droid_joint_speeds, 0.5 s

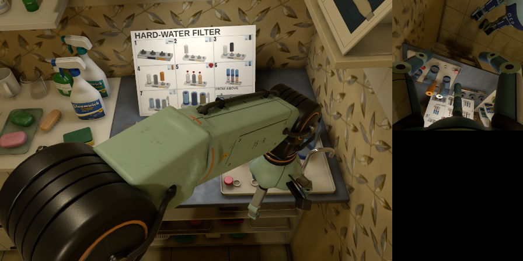R joints 24 -4 115 3 63 -128, 328 -142 272, 0 -1 -100, -23 97 -1, 95, tips 0 -60 146, 46 27 147, -46 27 147. Torso joints 280. Base. Camera -43 -152 910, 58 27 -77, 37 -93 -4

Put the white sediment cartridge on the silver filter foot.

[-0.45, 0.39, -0.33, -0.06, -0.09, 0.11, 0.53, 0.000, 0.029, 0.000, -0.017, -0.009, 0.000, 0.017, -0.009, 0.000, 0.000, 0.000, 0.000, 0.000]
